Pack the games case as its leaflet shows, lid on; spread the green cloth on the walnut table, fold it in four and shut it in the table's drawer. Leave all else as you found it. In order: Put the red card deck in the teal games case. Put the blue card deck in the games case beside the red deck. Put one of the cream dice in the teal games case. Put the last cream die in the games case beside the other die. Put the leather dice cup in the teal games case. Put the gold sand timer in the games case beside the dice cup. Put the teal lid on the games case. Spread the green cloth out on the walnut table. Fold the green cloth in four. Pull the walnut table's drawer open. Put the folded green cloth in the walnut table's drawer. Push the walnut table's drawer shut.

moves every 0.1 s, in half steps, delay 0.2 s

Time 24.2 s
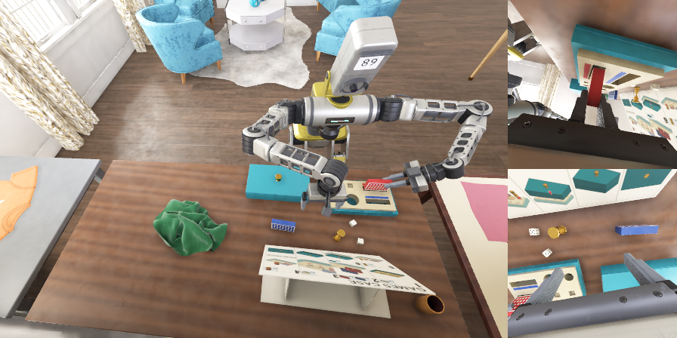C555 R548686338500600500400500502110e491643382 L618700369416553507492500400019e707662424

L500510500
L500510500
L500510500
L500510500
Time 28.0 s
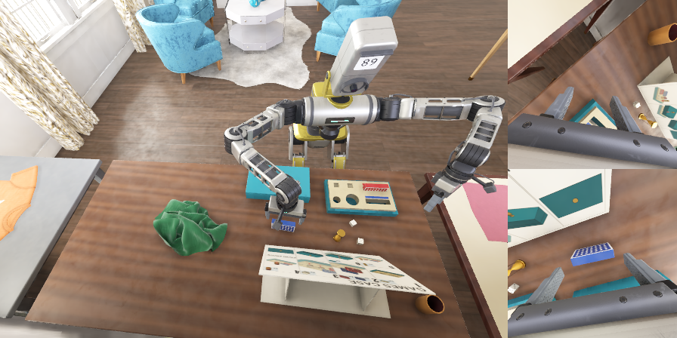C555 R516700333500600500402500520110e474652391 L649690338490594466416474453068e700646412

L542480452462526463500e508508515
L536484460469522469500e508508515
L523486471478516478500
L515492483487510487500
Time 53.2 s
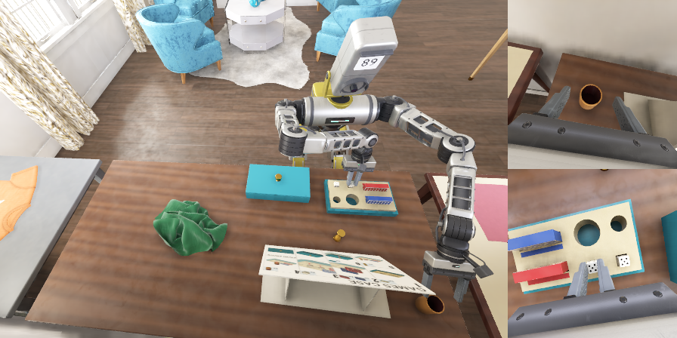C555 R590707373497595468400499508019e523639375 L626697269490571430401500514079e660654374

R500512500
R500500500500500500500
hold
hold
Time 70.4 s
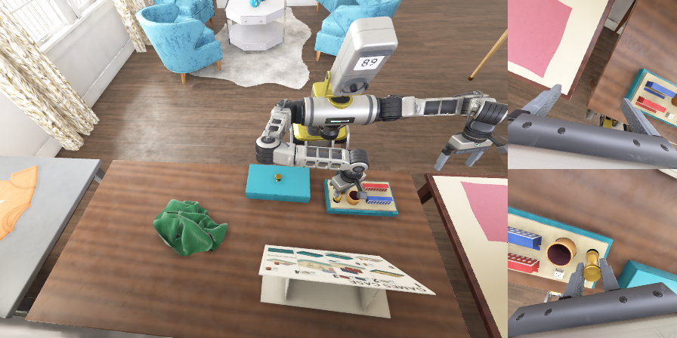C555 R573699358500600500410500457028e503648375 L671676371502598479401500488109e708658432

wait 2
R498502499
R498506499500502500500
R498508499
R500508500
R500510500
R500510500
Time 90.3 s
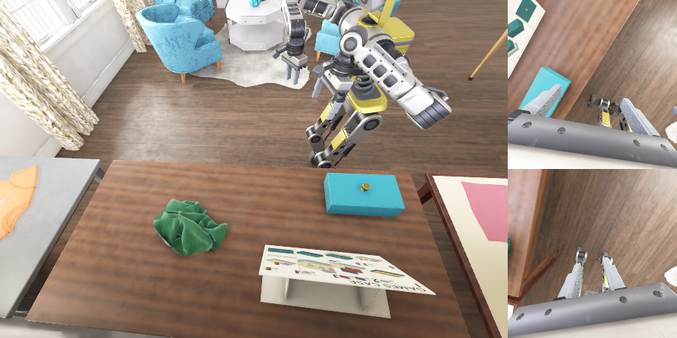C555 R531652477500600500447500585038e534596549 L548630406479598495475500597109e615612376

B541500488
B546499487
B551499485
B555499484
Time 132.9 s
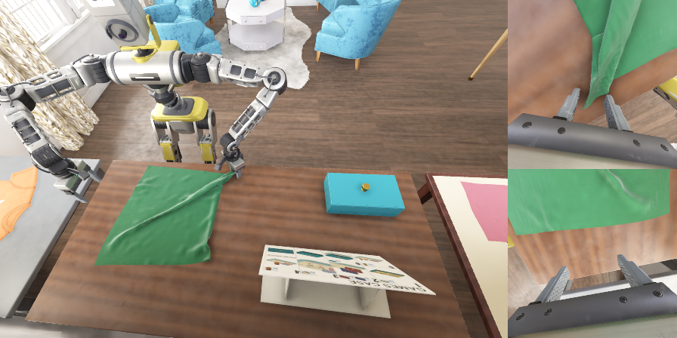C555 R327685361500600500491500400089e281614415 L465720400499600500440499580045e512626439

L496422482
L492428467496502503510
L488440443495504506500
L484450420496506509517
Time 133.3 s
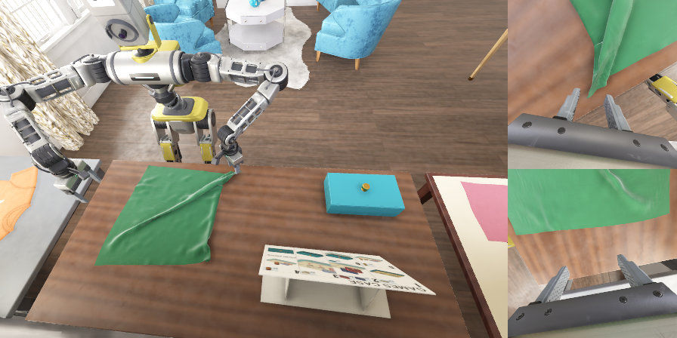C555 R327685362500600500491500400089e281614415 L464706397499600500440500580045e513624444

L478456404496506509500
L477460397493508510508
L478462395492508512500
L477462397492508512507e469484437
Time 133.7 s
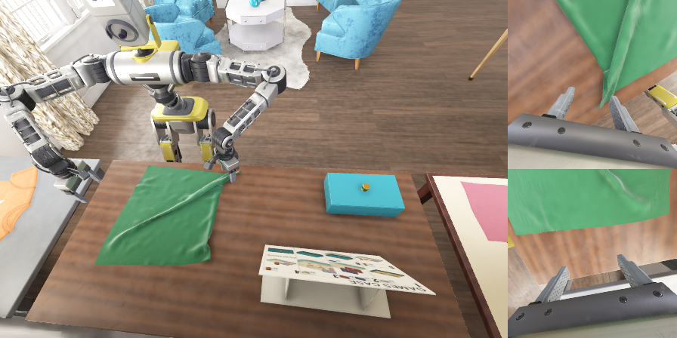C555 R327685361500600500491500400089e281614415 L460695380493600496444499583072e511621436

L479466407491506509500e470484445
L483470422492506507500e473492455
L488480447495504506500e481498471
L494490468e488498483
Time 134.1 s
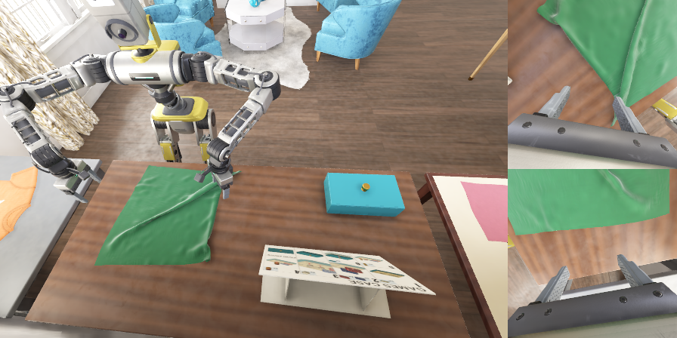C555 R327685361500600500491500400089e281614415 L455687359484598491449500586079e504618423

L498494486e495496493
hold
L500500500499500502500
hold
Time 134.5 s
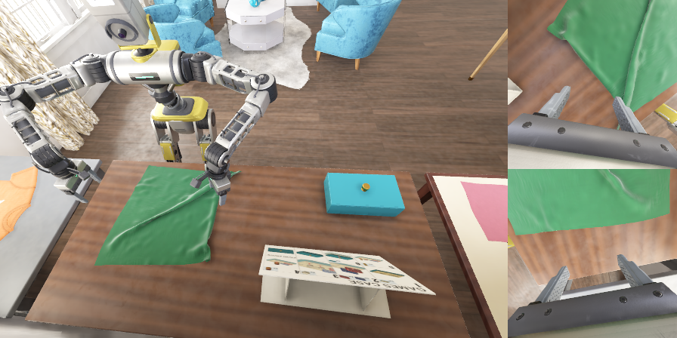C555 R327685361500600500491500400089e281614415 L454685352482598490450500587079e501618418

hold
hold
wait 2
R521502511500500496500 L497506487497492501500
R547502523501500489491 L495512470492482503500
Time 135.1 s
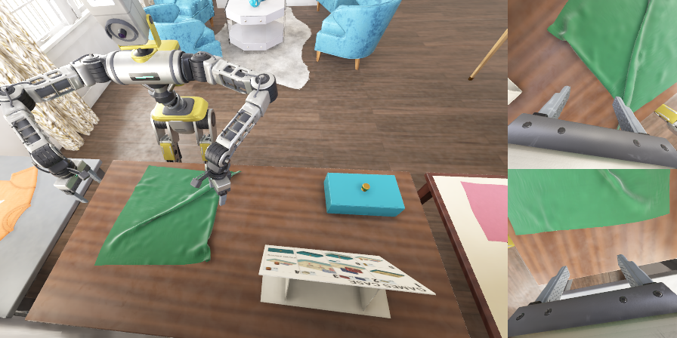C555 R327685361500600500491500400089e281614415 L454685352481598490450499587079e501618419

R575504537500500482500 L493518452486468506500
R597504548498500477488 L488524438481456511497
R607504555499500475500e508506493 L487528431480452513500
R608504556497500474493 L489528428479452512500
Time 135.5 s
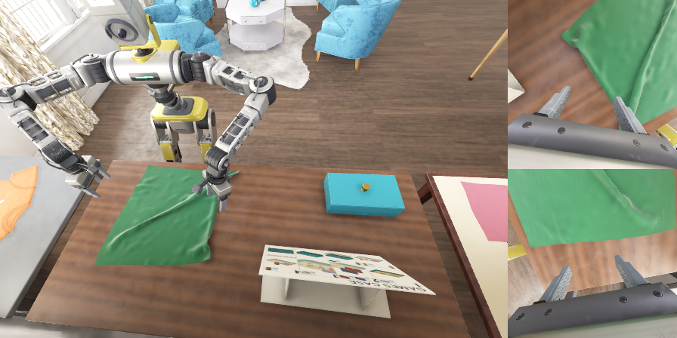C555 R340686367509600499491500400072e281615414 L452688345480596479435503576078e500619417

R608504556499500475500 L489528428479450510500e474510471
R610504557500500473493 L488528429479450510496e469510469
R609504554500500473500 L491526428477450511500e467514468
R609506550499500475493 L492526431479452512500
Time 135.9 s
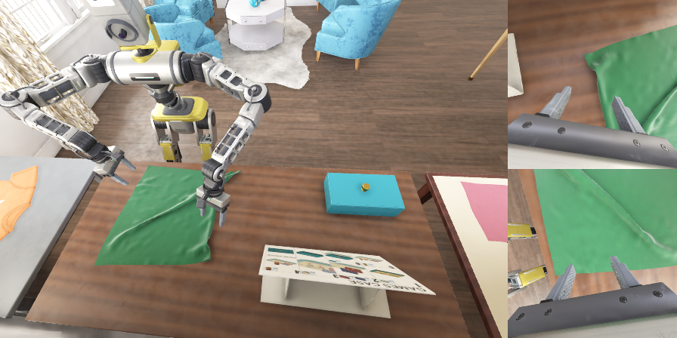C555 R364686379528596498491500400058e284618412 L449694329484590459412506546071e495622411

R609508545498500477500 L493522438481458511500
R611512542498500477500 L494520450485464508500
R612514536498500477500 L497514465488474505500
R612516531498500477500e569536474 L499508479492484503500
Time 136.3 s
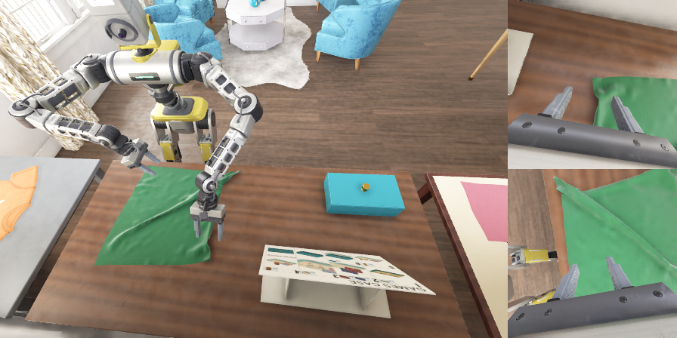C555 R388688389545589496491500400051e293623406 L447699315493582443401502514072e487627404

R613520525497500479500 L500502491
R613524520498500481500
R614526514498500481500
R615526512498500481500
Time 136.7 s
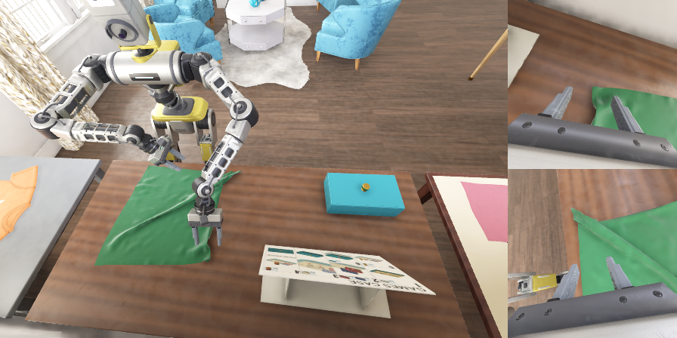C555 R413692395559581495491500400051e308631400 L446701311498579438400500504072e483630402

R615526512498500481500
R611526511498502481500
R600526510497502483500e578542519
R585522509497500487500e571532520
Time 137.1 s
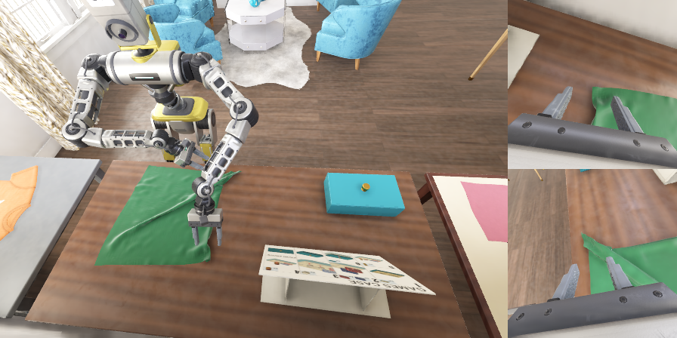C555 R439698398570572495491501400051e327644399 L446701311498579438400500504072e483630402

R560516505498500490500e549524518
R536510500
R513506496
hold
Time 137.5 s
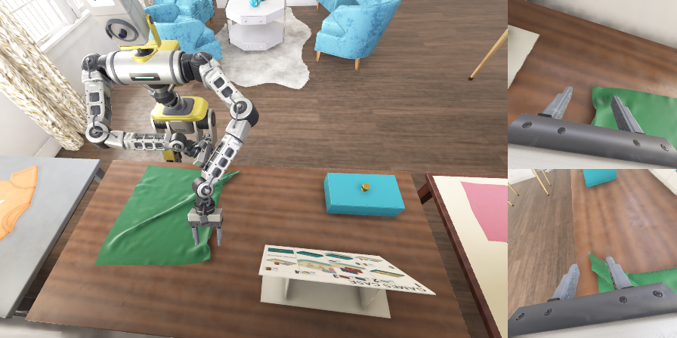C555 R455701400576565494491501400051e342651403 L446701311498579438400500504072e483630402

R498502499498500499500
hold
hold
hold
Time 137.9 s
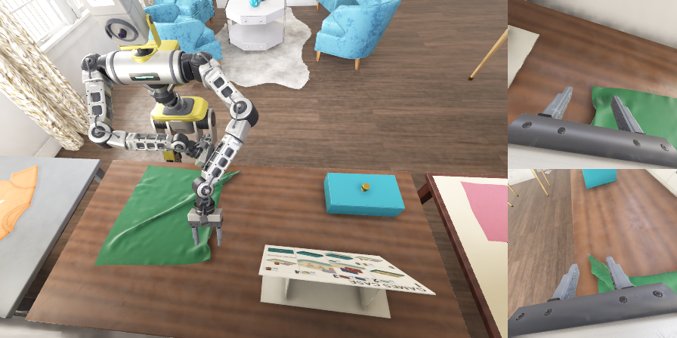C555 R456702400576564493491500400051e344652404 L446701311498579438400500504072e483630402

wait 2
R505508498500500500493 L501510494502500501494
R513516496501500498476 L500522487503500499482
R522528495 L498540477505500498500
R530538495501500498486 L497552470507500499491
R530542493 L495556469508500502500
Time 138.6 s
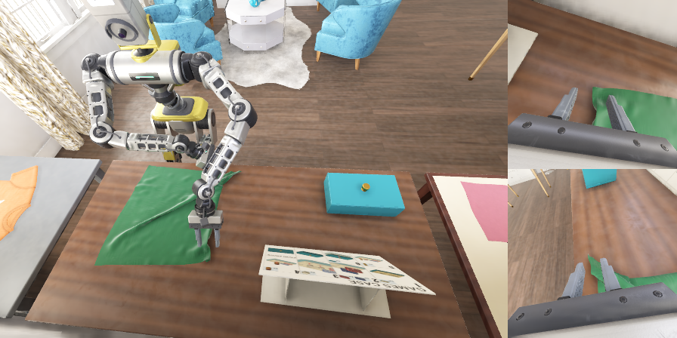C555 R458704400577564493491500400027e345653404 L446703310498579439400500504054e481631401

R525542495 L497552474506500501500
R514538498 L498540486
R507532499498502499500 L500528496
R503526499 L501520498
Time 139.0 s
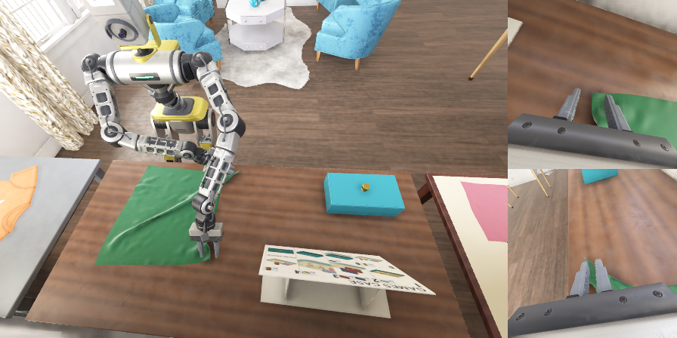C555 R464712398577563494491501400013e353656408 L445715304498583444400500504045e470639396

R500520500 L501518498
R498514499 L500512500
R500510500 L499510502
L499510502503500499500
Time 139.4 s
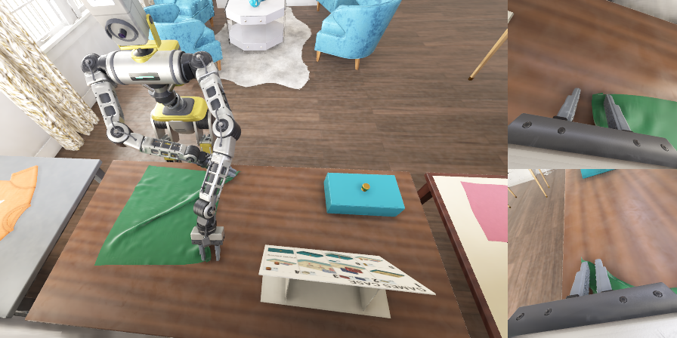C555 R465718398577563492490500400013e355659411 L445719303498582444400500504045e466643396

L501510503503500499460
L501512503503500499460
L500512504501500498460
L503512504501500498494
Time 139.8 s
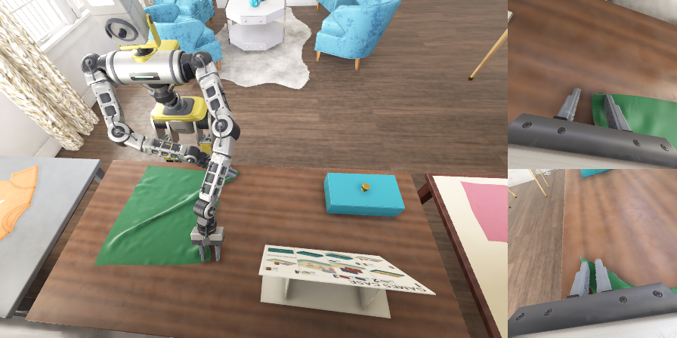C555 R465719398578563492490500400013e355659411 L445719303498583444400500504043e466643396

L504510502503500499495
L503512504
hold
hold
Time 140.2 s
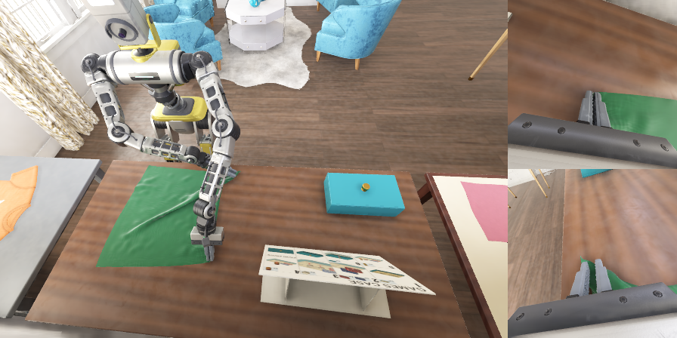C555 R465719398578563492490500400013e355659411 L445719303497582443400500504003e466643396

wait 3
L503508504
L503506504
hold
L502504501
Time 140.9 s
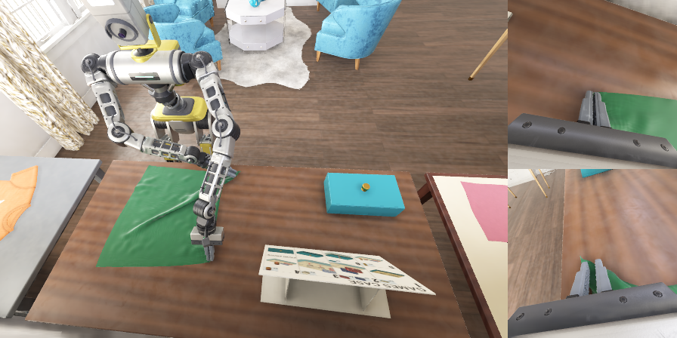C555 R465719398578563492490500400013e355659411 L445719303497583444400500504002e466643396

hold
hold
R503504499 L505494498498498499500
R505506498 L510482494494498499500e513482500
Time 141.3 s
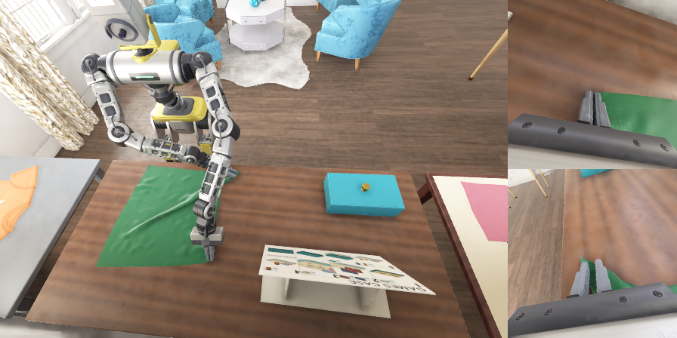C555 R465719398578563492490500400013e355659411 L445719303498583444400500504002e466643396

R505506498 L516466486489496499500
R504506500 L520452479487494500500
R504506500 L524450478487494500500
R504506500 L524452478487496500500
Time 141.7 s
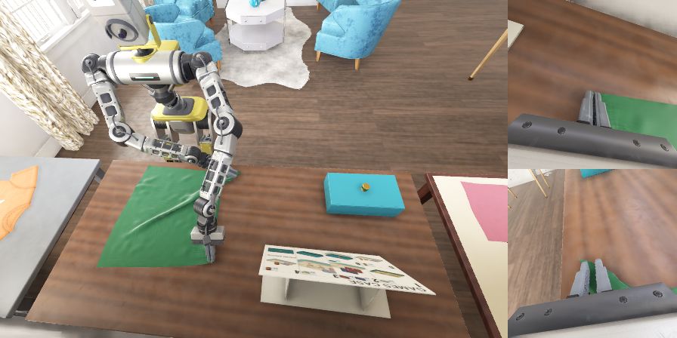C555 R466719398578562492490500400013e356659411 L448714301499579439400500502002e468640396

R504506500 L526454479487496500500
L526458479489494499500
R502506501 L523464480491494500500
L519470485494496499500
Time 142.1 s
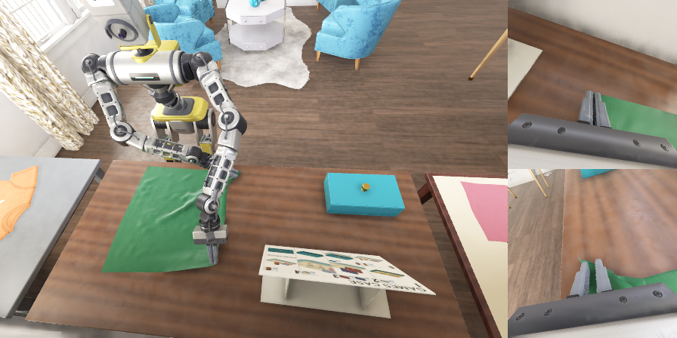C555 R467719398578562492490500400013e357659412 L453704296502573432400500498002e473636397

R500506500 L514480489496498500500
L508488493496498500500
L504494496
hold
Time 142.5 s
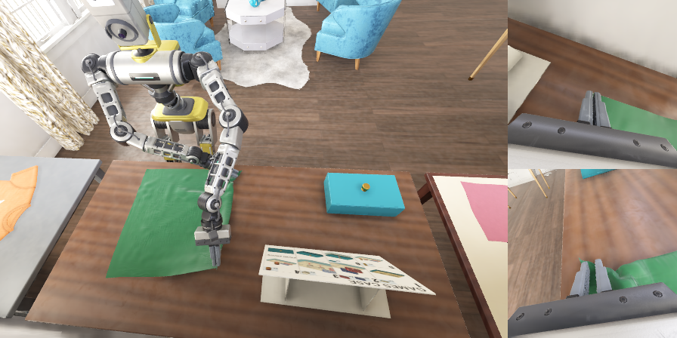C555 R467719398578562492490500400013e358659412 L456698293503570429400500495002e474634397

hold
hold
hold
hold
L500502500
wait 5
L505496494498500499500
L511490487496500500500
L512488484494500499500
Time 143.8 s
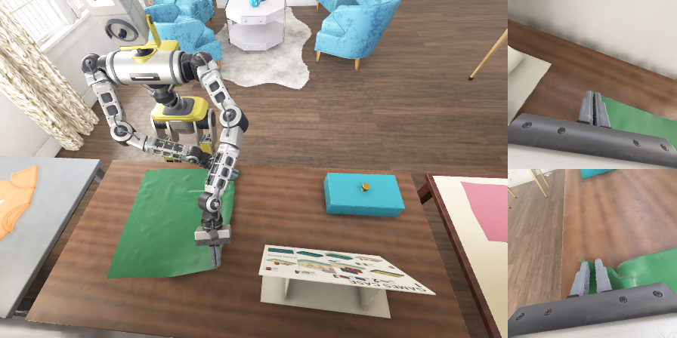C555 R467719398578562492491500400013e358659412 L456697293504569428400500495002e474634397

L512488484494500499500
L512488486494500499500e496494496
L512488486494500499500
L507492490496500500500
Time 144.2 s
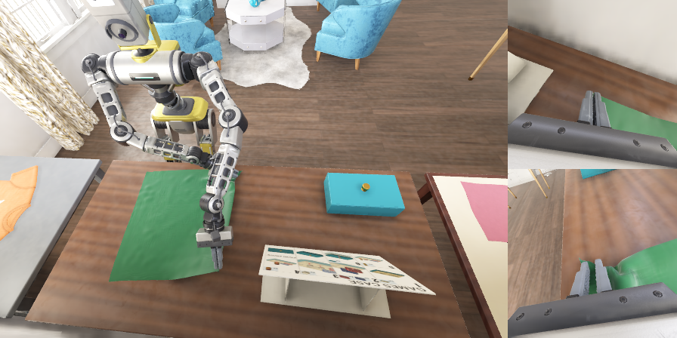C555 R467719398578562492490500400013e358659412 L459695290504567426400500495002e474634397

L503498495
hold
hold
hold
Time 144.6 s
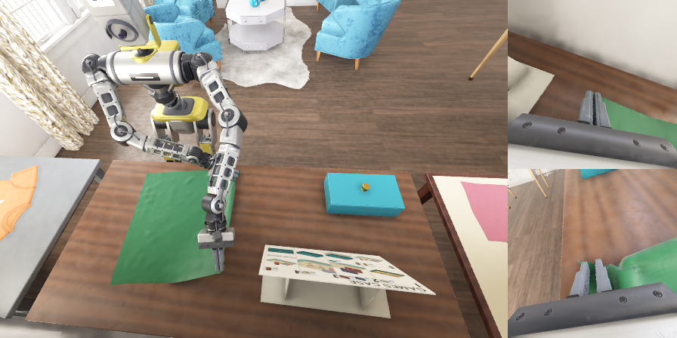C555 R467719398578562492490500400013e358659412 L460693288504565424400500495002e473633396

hold
hold
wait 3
L498500499e504516506
Le504528509
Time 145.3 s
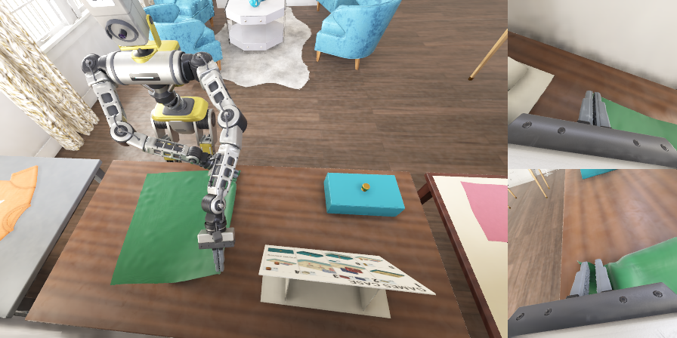C555 R467719398578562492490500400013e358659412 L460693288504565424400500495002e473633396

Le503530508
Le501530507
Le498530508
Le496530507
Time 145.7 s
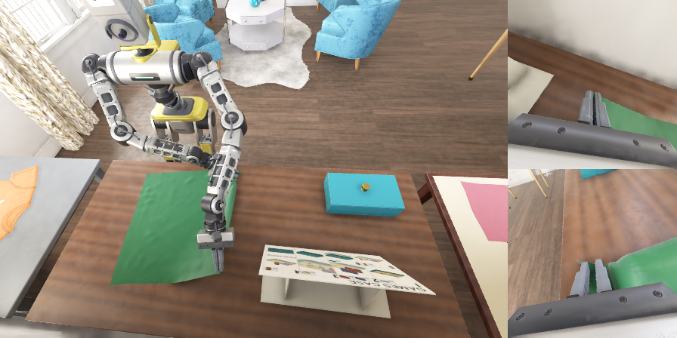C555 R467719398578562492490500400013e358659412 L460693288504565424400500495002e474638398

L501500498e495530506
Le492530507
Le490528506
Le488528505
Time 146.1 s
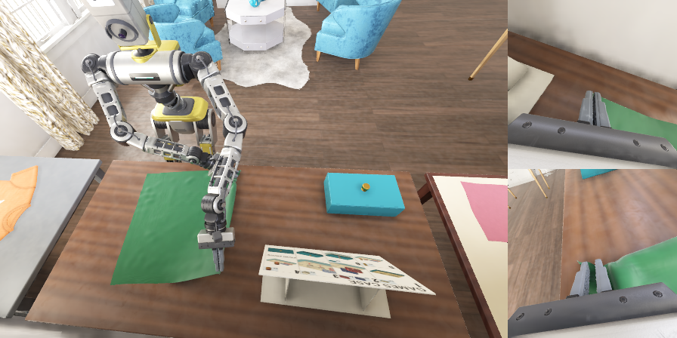C555 R467719398578562492490500400013e358659412 L460693288504565424400500495002e473644399

Le487528504
Le484528505
Le482526504
Le480524504
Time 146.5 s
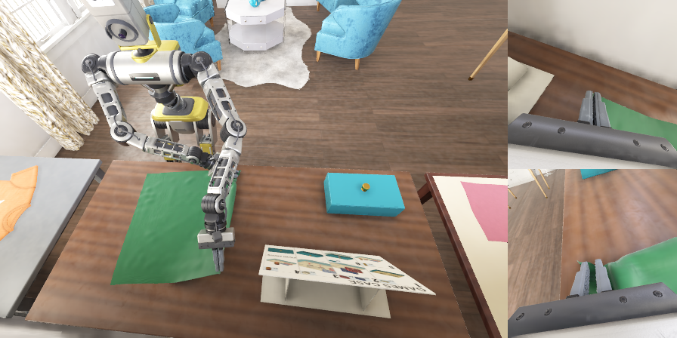C555 R467719398578562492490500400013e358659412 L460693288504565424400500495002e471650401

Le477524502
L501500498e474524503
Le474522503
Le472520502
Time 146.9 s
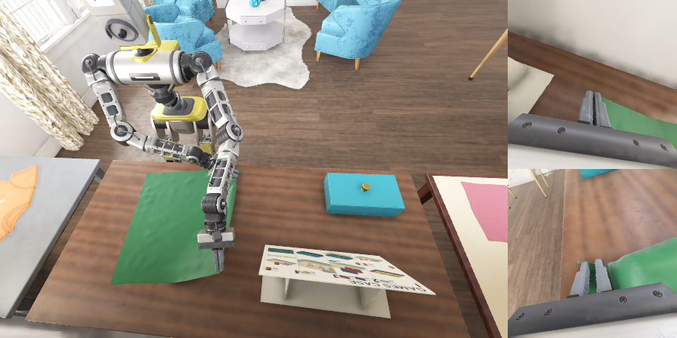C555 R467719398578562492490500400013e358659412 L460693288504565424400500495002e467656402

Le470518501
Le469516500
Le467512499
Le467510499
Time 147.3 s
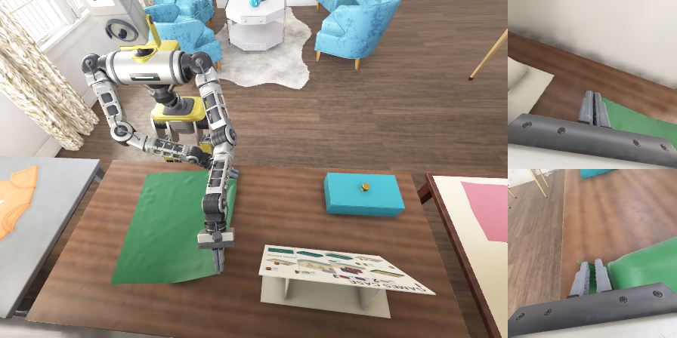C555 R467719398578562492490500400013e358659412 L460693288504565424400500495002e461660402

Le466508496
Le466506496
L501510498
L503524495497500501500
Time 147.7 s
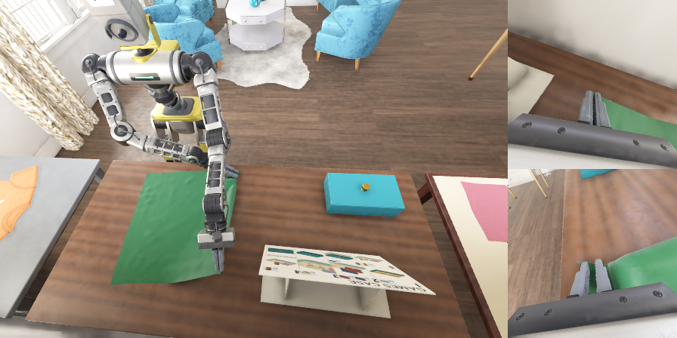C555 R467719398578562492490500400013e358659412 L460693288504565424400500495002e454663402

L504534493496500500500
L503536495
L500536496497500501500
L500536496496500500500
